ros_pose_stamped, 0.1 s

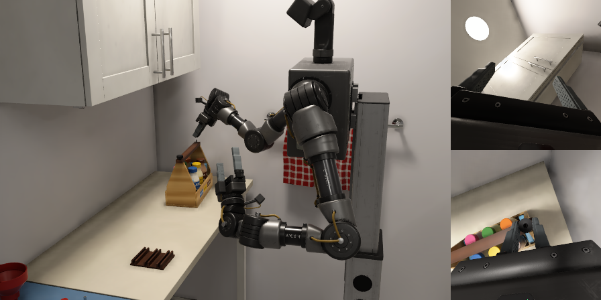R 653 -491 258, 54 -7 -84, -13 -99 0, 24. L 303 240 378, 26 -59 77, 56 -55 -62, 110. Base. Camera -85 1626 824, 26 -92 -28, -96 -27 -1
right_pose: {position: {x: 0.6528, y: -0.4913, z: 0.2575}, orientation: {x: 0.957, y: -0.065, z: 0.283, w: 0.019}}
right_gripper: {position: 0.0245}
left_pose: {position: {x: 0.3030, y: 0.2399, z: 0.3782}, orientation: {x: -0.022, y: 0.342, z: -0.880, w: 0.329}}
left_gripper: {position: 0.1100}
base: {forward: 0.0000, left: 0.0000, turn_left: 0.000}

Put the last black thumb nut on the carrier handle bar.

right_pose: {position: {x: 0.6523, y: -0.4922, z: 0.2566}, orientation: {x: 0.957, y: -0.063, z: 0.283, w: 0.019}}
right_gripper: {position: 0.0000}
left_pose: {position: {x: 0.3023, y: 0.2398, z: 0.3785}, orientation: {x: -0.022, y: 0.342, z: -0.880, w: 0.329}}
base: {forward: -0.0001, left: 0.0000, turn_left: 0.000}
